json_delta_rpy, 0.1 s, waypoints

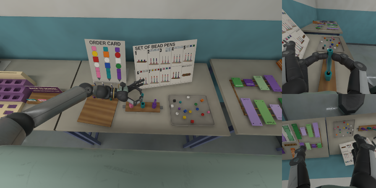R 392 -501 536, 0 0 -100, 0 100 0, 126, tips 0 -75 145, 23 74 147, 0 74 147, -23 74 147. L 481 5 157, 3 -99 -16, -100 -3 -3, 8, tips 0 15 129, 23 -91 138, 0 -10 130, -23 -91 138. Base. Head 2 59. Camera 122 2 763, 52 2 -86, 4 -100 0

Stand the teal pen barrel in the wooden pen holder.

{"right": {"position": {"x": -0.3, "y": -0.1, "z": 0.0}, "rotation": {"roll": 0.0, "pitch": -0.1, "yaw": 0.0}}, "left": {"position": {"x": 0.2, "y": -0.3, "z": -5.6}, "rotation": {"roll": -4.4, "pitch": -0.7, "yaw": -0.8}, "grip": 0.00, "thumb": {"thumb_x": 0.0, "thumb_y": -2.0, "thumb_z": -1.1}, "index": {"index_x": 0.0, "index_y": 0.1, "index_z": 0.1}, "middle": {"middle_x": 0.0, "middle_y": 3.1, "middle_z": -1.9}, "ring": {"ring_x": 0.0, "ring_y": 0.1, "ring_z": 0.1}}, "base": {"forward": 0.7, "left": -0.4, "turn_left": -0.1}, "head": {"pan": -0.6, "tilt": -0.3}}
